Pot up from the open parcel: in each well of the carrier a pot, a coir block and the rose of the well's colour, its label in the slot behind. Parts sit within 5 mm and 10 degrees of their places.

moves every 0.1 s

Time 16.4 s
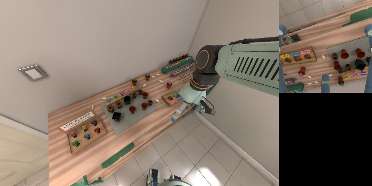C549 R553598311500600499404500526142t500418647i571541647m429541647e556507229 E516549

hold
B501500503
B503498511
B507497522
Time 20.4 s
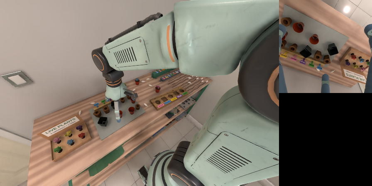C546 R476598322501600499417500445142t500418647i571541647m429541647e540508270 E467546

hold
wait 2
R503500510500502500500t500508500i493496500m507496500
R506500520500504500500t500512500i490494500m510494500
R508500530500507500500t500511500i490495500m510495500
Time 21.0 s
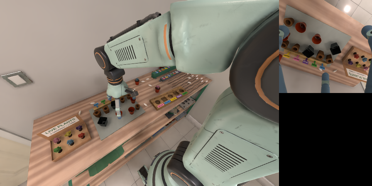C546 R477598327501600499415500447133t500425647i564537647m436537647e538508271 E467546

R510501537500510500500t500508499i491495499m509495499
R512505542500513500500t500506500i491495500m509495500
R512512544501515500500t500505500i491494500m509494500
R510524539501517499500t500506500i490494500m510494500
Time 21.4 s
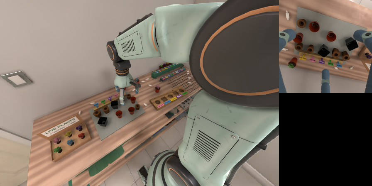C546 R482601345500600499407500464109t500435647i553531647m447531647e532510279 E467546

R508536530501518499500t500507500i490494500m510494500
R505546521501518500500t500508500i490494500m510494500
R503549514501517500500t500508500i490494500m510494500
R502549508501516500500t500508500i490495500m510495500
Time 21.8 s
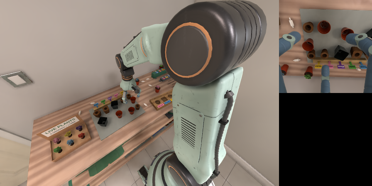C546 R484619355501600499401501490085t500444647i541524647m458524647e525514291 E467546

R501548505501514500500t500508500i496498500m504498500
R501543503501511501500t500509500i496498500m504498500
R500535501500508501500t500511500
R500527500500505500500t500508499i487492497m513492497
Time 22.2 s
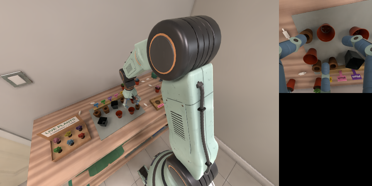C546 R485638356500600499400500508069t500455647i536521647m464521647e520519300 E467546

R500518500t500504500i499499500m501499500
R500510500t500502500
hold
hold
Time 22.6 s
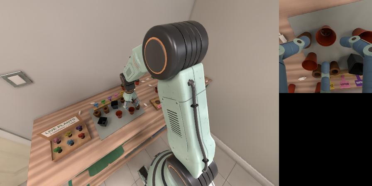C546 R485644356500600499400500509063t500460647i534519647m466519647e519521302 E467546

hold
R500508498500506500500
R500518497500511500500
R500524498500512500500
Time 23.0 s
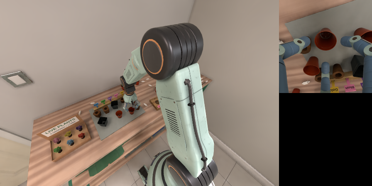C546 R485649355501600499402501520063t500460647i534520647m466520647e517522304 E467546

R500525500500510500500
R500523500
R500517500
R500510500
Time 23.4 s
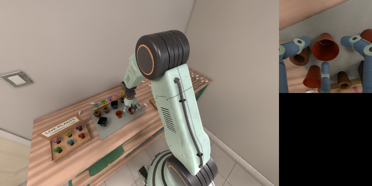C546 R485657355501600499404501526063t500460647i534520647m466520647e514526309 E467546

hold
hold
hold
Rt500512500i490494500m510494500
Rt500503500i495498499m505498499
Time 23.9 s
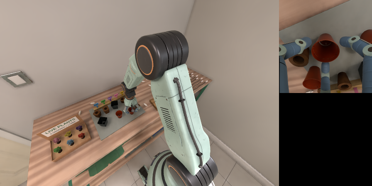C546 R485658355500600499403501526059t500463647i533519647m467519647e514527309 E467546

Rt500503500i496498500m504498500
Rt500502500i498499500m502499500
Rt500506499i495497499m505497499
R500500500500501500500t500504500i496498500m504498500
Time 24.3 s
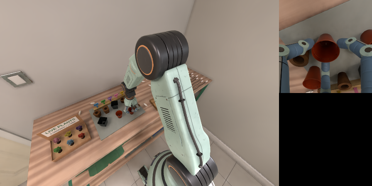C546 R485658355500600499404501526047t500468647i527516647m473516647e514527309 E467546

Ri498498499m502498499
Rt500504499i494496498m506496498
R500494500
R500484500t500506498i493496498m507496498
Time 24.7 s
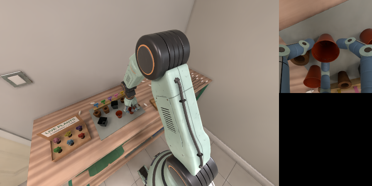C546 R485657355500600499404501527046t500469647i527515646m473515646e514526309 E467546

R503472501
R506463502
R513459506
R523459512
